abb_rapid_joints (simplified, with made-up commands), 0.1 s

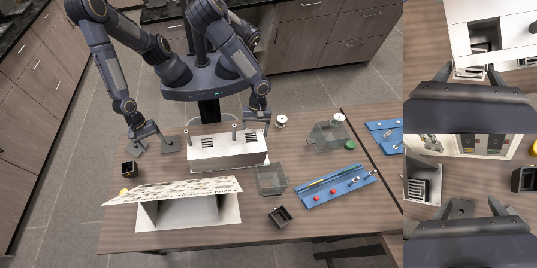R joints 4 30 -15 118 19 16 133, 442 -250 111, 27 22 -94, 21 -96 -17, 84. L joints -50 64 -67 128 104 38 76, 419 193 86, 33 -7 -94, -24 -97 -2, 80. Torso joints 572. Base. Camera 896 22 832, -56 -7 -83, 6 99 -13
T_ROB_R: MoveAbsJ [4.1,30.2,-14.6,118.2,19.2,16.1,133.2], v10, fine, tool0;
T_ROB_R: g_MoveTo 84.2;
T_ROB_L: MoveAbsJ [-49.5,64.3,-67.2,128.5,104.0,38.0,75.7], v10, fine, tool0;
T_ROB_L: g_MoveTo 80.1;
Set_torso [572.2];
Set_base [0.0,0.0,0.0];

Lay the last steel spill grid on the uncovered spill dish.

T_ROB_R: MoveAbsJ [-1.2,34.0,-25.7,105.1,11.6,31.4,139.7], v600, fine, tool0;
T_ROB_L: MoveAbsJ [-55.0,67.1,-63.5,130.7,114.8,32.9,83.2], v300, fine, tool0;
T_ROB_L: g_MoveTo 70.2;
Set_base [0.1,0.1,0.0];
